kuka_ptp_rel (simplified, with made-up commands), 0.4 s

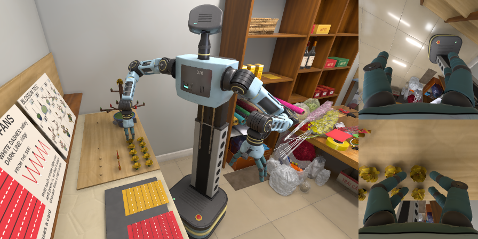R joints 16 82 -54 118 62 -61 158, 320 -357 77, 0 0 -100, -46 -89 0, 44, tips 18 -30 131, 19 30 131, -19 30 131, -19 -30 131. L joints -38 43 40 139 59 -110 102, 260 397 215, 0 0 -100, 0 -100 0, 112, tips 19 66 131, 19 -66 131, -19 -66 131, -19 66 131. Torso joints 781. Base. Camera 897 556 751, -68 -57 -47, -65 76 2

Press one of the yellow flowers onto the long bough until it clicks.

R: PTP_REL {A1 -0.38, A2 -2.20, A3 -0.56, A4 -2.30, A5 -1.39, A6 0.46, A7 -0.42}
R: GRIP(34.7)
R: SET_thumb({thumb_x 0.0, thumb_y 5.1, thumb_z 0.2})
R: SET_index({index_x 0.0, index_y -5.3, index_z 0.4})
R: SET_middle({middle_x 0.0, middle_y -5.1, middle_z 0.6})
R: SET_ring({ring_x 0.0, ring_y 5.4, ring_z 0.2})
